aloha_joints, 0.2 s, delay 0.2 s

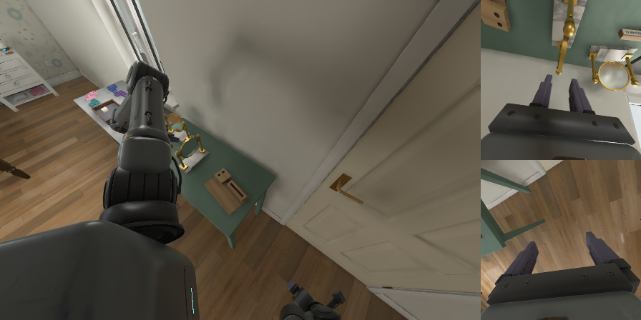R joints 2 5 -42 108 57 -101 144, 371 -50 202, 7 17 -98, 38 -91 -13, 94. L joints -25 101 -109 84 70 -15 136, -9 790 296, 47 40 -79, -61 79 3, 35. Torso joints 617. Base. Head 74 54. Camera 180 70 961, 16 57 -81, 96 -27 0
[-0.444, 1.755, -1.897, 1.458, 1.222, -0.268, 2.378, 0.37, 0.034, 0.085, -0.725, 1.883, 0.994, -1.767, 2.515, 1.00, 0.617, 0.000, 0.000, 0.000, 1.294, 0.940]

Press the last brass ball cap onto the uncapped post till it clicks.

done
